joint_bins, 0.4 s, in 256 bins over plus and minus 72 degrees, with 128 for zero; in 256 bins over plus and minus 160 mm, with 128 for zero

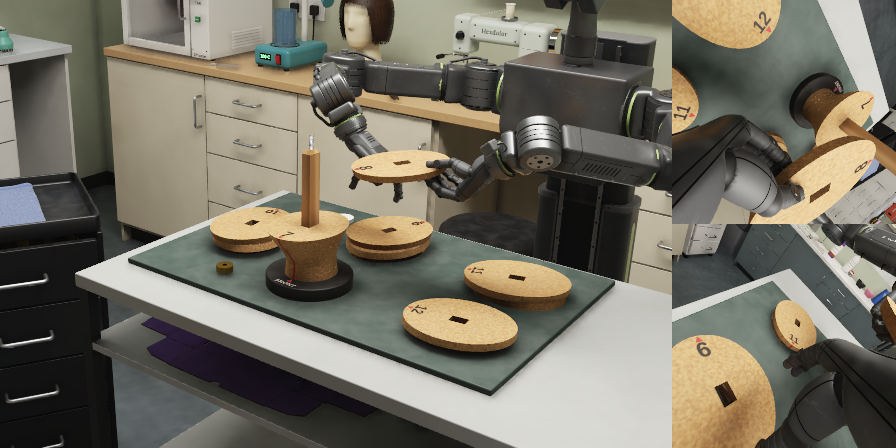R joints 97 57 -91 95 124 -75 -59, 492 -206 1001, 0 -1 -100, -7 100 -1, 81, tips 13 -11 103, 20 89 104, 6 90 106, -8 33 56, -18 33 50. L joints 87 30 -75 77 -56 60 -53, 590 -29 1098, -1 -100 7, -7 7 99, 8, tips 13 -27 105, 17 -48 105, 4 -47 105, -10 -46 102, -23 -43 92. Torso joints 673. Base. Camera 1923 733 1591, -76 -54 -36, -59 81 2

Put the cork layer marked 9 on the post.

127 128 129 128 127 127 128 255 128 128 128 128 128 128 128 128 128 128 128 128 128 128 128 152 114 112 128 103 104 184 0 128 128 128 128 128 128 128 128 128 128 128 128 128 128 128 129 128 128 128
